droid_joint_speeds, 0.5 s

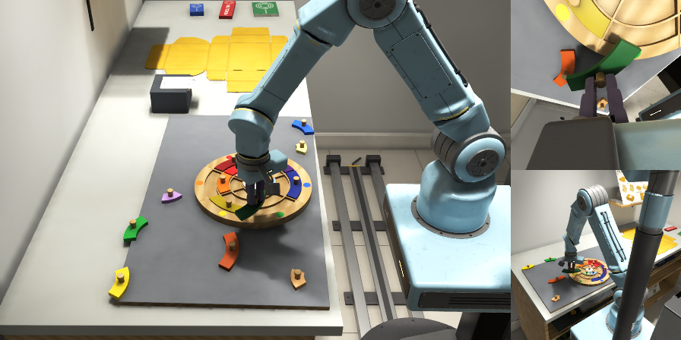R joints -13 31 -14 120 7 35 30, 492 18 108, 1 2 -100, -79 -62 -2, 13. Torso joints 520. Base. Camera 468 958 859, 2 -81 -58, -100 -2 0

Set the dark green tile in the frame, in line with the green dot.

[0.14, 0.07, -0.14, 0.26, 0.49, -0.29, 0.46, 1.00, 0.000, 0.000, 0.000, 0.000]
